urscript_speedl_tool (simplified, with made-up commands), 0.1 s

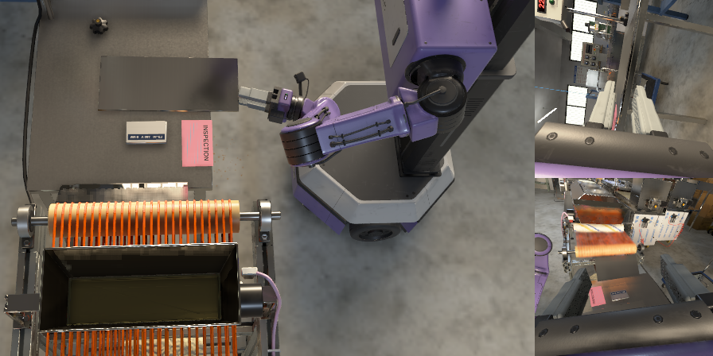R -17 1155 1072, -31 18 -93, -91 -33 24, 94. L 90 1607 895, -98 1 22, 1 100 -1, 26. Camera 2195, 9 92 38, 100 -9 0

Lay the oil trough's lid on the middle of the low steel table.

right: speedl(in_tool([0.000, 0.000, 0.000, 0.00, 0.00, 0.00]), a=5)
right: rq_move(0)
left: speedl(in_tool([0.001, -0.105, 0.016, -0.60, 0.00, -0.01]), a=5)
left: rq_move(229)
